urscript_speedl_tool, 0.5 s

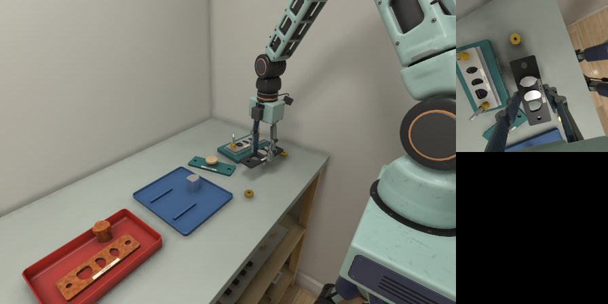R 123 434 728, 1 100 -1, 66 -1 -75, 57. Base. Camera 514, 1 52 86, 100 -1 0

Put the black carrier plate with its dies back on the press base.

speedl(in_tool([0.081, -0.188, -0.105, -0.01, 0.00, 0.00]), a=5)
rq_move(166)
set_base([0.000, 0.000, 0.000])
